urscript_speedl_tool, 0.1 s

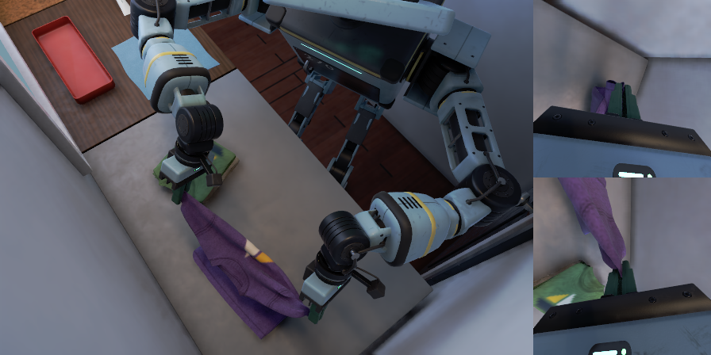R -175 838 345, -30 88 -37, -56 -48 -67, 4. L 120 844 95, -14 85 -51, -65 -47 -60, 4. Base. Camera 1827, 2 90 43, 100 -2 0

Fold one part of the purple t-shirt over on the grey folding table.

speedl(in_tool([-0.003, -0.007, 0.002, 0.05, -0.01, -0.01]), a=5) # right
rq_move(243) # right
speedl(in_tool([-0.003, -0.007, 0.001, 0.04, 0.03, 0.00]), a=5) # left
rq_move(255) # left
set_base([0.000, 0.000, 0.00])
